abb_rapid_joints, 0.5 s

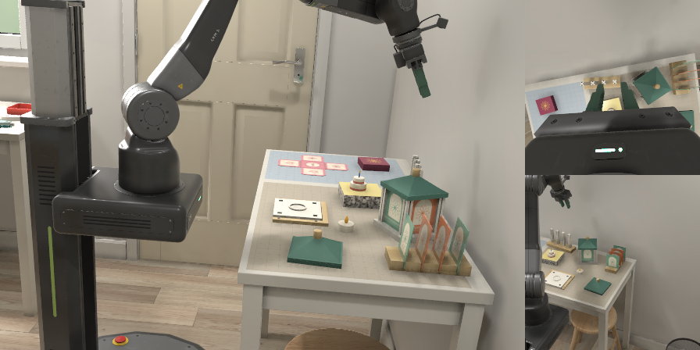R joints -24 39 61 -14 59 35, 714 169 319, 42 -4 -91, -11 -99 0, 31. Torso joints 436. Base. Camera 377 -1236 517, -4 95 -30, 100 6 6
MoveAbsJ [-23.8,39.5,60.8,-14.2,58.5,35.1], vmax, fine, tool0;
g_MoveTo 30.8;
Set_torso [436.2];
Set_base [0.0,0.0,0.0];

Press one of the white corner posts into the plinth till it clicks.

MoveAbsJ [-23.8,39.3,60.3,-14.1,59.1,34.9], vmax, fine, tool0;
Set_torso [412.6];
